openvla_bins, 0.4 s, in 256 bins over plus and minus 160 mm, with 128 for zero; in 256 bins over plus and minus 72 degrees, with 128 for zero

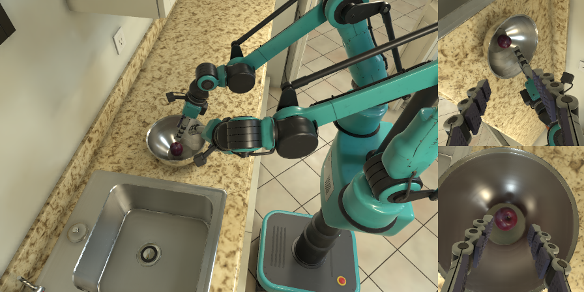R -141 -58 1086, -41 58 70, 9 -74 67, 50. L -44 -21 847, -37 1 93, -77 -56 -30, 60. Camera 1981, 0 -62 -79

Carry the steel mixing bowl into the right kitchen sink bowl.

142 86 139 116 136 133 102 99 143 172 90 139 168 98
